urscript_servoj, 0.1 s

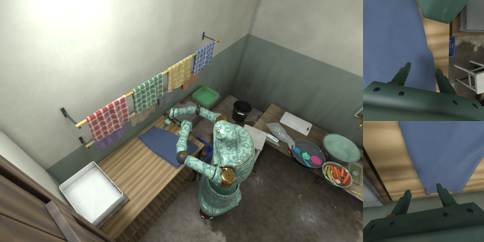R joints 70 47 -43 106 98 -126 105, 592 -299 904, 38 -6 -92, 35 93 8, 64. L joints 110 -14 -93 83 119 -91 72, 413 -191 906, 6 -19 -98, -78 -62 7, 63. Torso joints 213. Base. Camera 391 795 2275, 3 -65 -76, -99 -10 4
servoj([1.2197, 0.8190, -0.7423, 1.8520, 1.7068, -2.1937, 1.8371]) # right
rq_move(107) # right
servoj([1.9271, -0.2416, -1.6159, 1.4403, 2.0700, -1.5825, 1.2602]) # left
rq_move(109) # left
set_torso([0.213])
set_base([0.000, 0.000, 0.0000])

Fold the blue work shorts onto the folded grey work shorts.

servoj([1.2432, 0.8196, -0.7556, 1.8514, 1.7499, -2.2228, 1.8372]) # right
servoj([1.9305, -0.2362, -1.6084, 1.4301, 2.0833, -1.6003, 1.2262]) # left
set_base([0.000, 0.000, 0.0001])
